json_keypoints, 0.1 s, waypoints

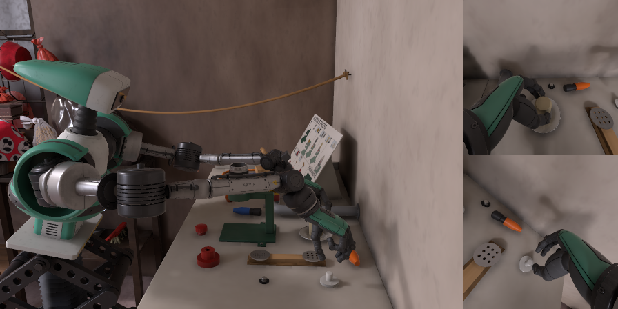R 737 -276 856, 1 0 -100, 100 -8 1, 24, tips 15 27 124, 24 66 125, 6 67 125, -10 40 66, -21 39 60. L 759 -24 845, 7 -57 -82, -99 -13 0, 40, tips 15 -19 124, 23 -74 125, 6 -74 125, -10 -40 65, -21 -39 59. Base. Camera 485 -1179 1368, 2 96 -27, 100 -3 -3
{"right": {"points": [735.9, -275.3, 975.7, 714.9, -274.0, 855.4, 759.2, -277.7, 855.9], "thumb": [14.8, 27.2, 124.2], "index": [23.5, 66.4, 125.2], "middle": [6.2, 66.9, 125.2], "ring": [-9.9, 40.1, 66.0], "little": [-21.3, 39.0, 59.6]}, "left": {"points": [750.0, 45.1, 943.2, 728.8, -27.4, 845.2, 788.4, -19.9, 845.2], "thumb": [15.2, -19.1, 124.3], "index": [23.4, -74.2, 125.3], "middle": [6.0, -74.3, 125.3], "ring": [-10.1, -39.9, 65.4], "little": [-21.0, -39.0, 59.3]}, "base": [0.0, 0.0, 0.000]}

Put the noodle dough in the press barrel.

{"right": {"points": [734.7, -275.2, 974.6, 715.4, -273.9, 854.1, 759.7, -277.7, 855.2], "thumb": [15.3, 26.7, 123.7], "index": [23.5, 66.5, 125.2], "middle": [6.1, 65.8, 125.2], "little": [-21.8, 39.1, 59.5]}, "left": {"points": [750.5, 45.1, 941.7, 729.6, -27.2, 843.6, 788.6, -19.8, 843.6], "thumb": [15.1, -18.1, 124.5], "index": [23.4, -74.9, 125.2], "middle": [7.0, -77.2, 124.9], "ring": [-10.3, -40.6, 65.0], "little": [-21.1, -39.2, 60.4]}, "base": [-0.3, 0.0, 0.000]}
